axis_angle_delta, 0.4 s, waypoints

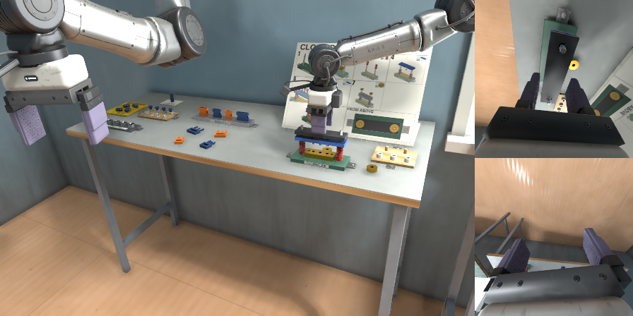R 547 -257 1118, 0 0 -100, 0 -100 0, 94. L 49 132 914, 0 0 -100, -94 34 0, 47. Base. Camera 968 80 1304, -87 -18 -47, -16 98 -8

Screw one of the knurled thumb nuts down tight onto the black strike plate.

right position: 0.0 0.0 0.0
left position: 2.0 4.6 2.0; rotation: -0.01 0.00 1.00 12.8; gripper: 5.1
base: 0.0 0.0 0.0
